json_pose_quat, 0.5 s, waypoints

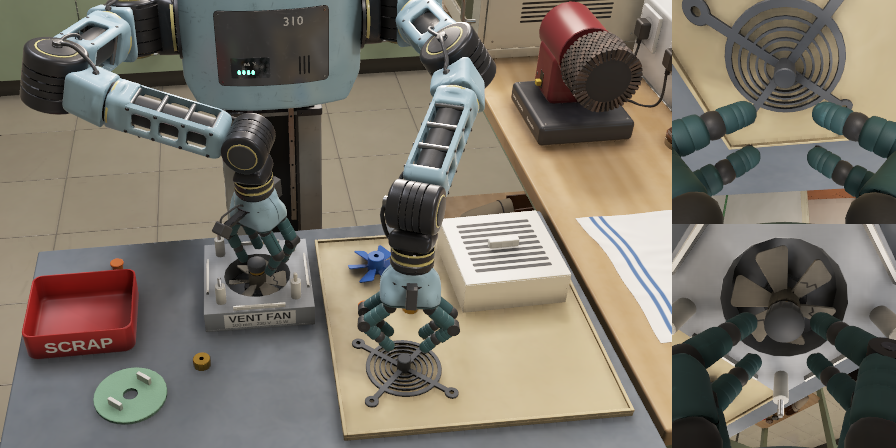R 432 -47 70, -6 6 -100, -69 -73 0, 38, tips 19 -27 131, 19 27 131, -19 27 131, -19 -27 131. L 663 139 67, 20 -5 -98, 18 98 -1, 34, tips 19 25 109, 19 -25 110, -19 -25 110, -19 25 109. Base. Camera 1542 -82 977, -79 11 -61, 13 99 0
{"right": {"position": [0.432, -0.047, 0.070], "rotation": [0.015, -0.929, 0.368, 0.040], "gripper": 0.038, "thumb": [0.019, -0.027, 0.131], "index": [0.019, 0.027, 0.131], "middle": [-0.019, 0.027, 0.131], "ring": [-0.019, -0.027, 0.131]}, "left": {"position": [0.663, 0.139, 0.067], "rotation": [0.104, 0.088, 0.991, -0.016], "gripper": 0.034, "thumb": [0.019, 0.025, 0.109], "index": [0.019, -0.025, 0.110], "middle": [-0.019, -0.025, 0.110], "ring": [-0.019, 0.025, 0.109]}, "base": [0.000, 0.000, 0.000]}

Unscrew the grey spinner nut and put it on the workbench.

{"right": {"position": [0.452, -0.043, 0.070], "rotation": [0.034, -0.550, 0.834, 0.025], "middle": [-0.019, 0.027, 0.130]}, "left": {"thumb": [0.019, 0.026, 0.109]}}
